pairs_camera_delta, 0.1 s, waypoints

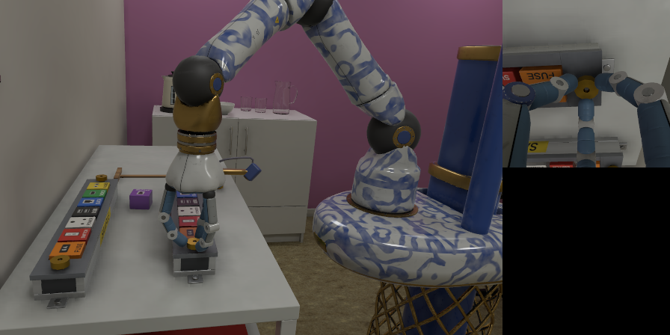R -93 115 639, -7 96 28, -36 24 -90, 21, tips 0 -19 146, 16 9 147, -16 9 146. Base. Camera 1214, 6 -96 -28

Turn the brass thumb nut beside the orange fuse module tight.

position x=+0 y=-4 z=-1 rotation rx=+1.1 ry=-16.8 rz=-4.8 grip=+2 thumb thumb_x=+0 thumb_y=-1 thumb_z=+0 index index_x=+0 index_y=+0 index_z=+0 middle middle_x=-1 middle_y=+0 middle_z=+0 | base forward=+0 left=+0 turn_left=+0.0
